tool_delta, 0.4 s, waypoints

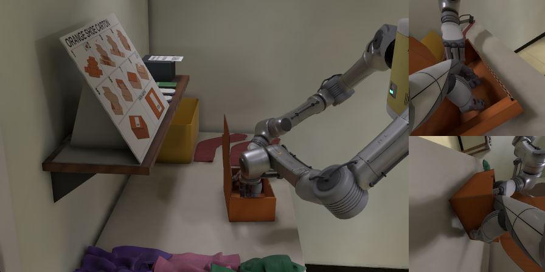R 130 770 1582, -65 75 -12, 8 -9 -99, 11, tips 16 36 135, 25 64 135, 6 63 136, -11 62 132. L 165 784 1437, -1 100 0, 1 0 -100, 37, tips 14 -24 134, 25 -77 135, 7 -78 135, -11 -79 132. Base. Camera 803, 0 35 94, 100 -1 0

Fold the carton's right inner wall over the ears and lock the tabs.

R499498497497495499489t502520493i498489496m500495497r500497498 L503500518501501496499t500498500i500500500r500500500 B500500500
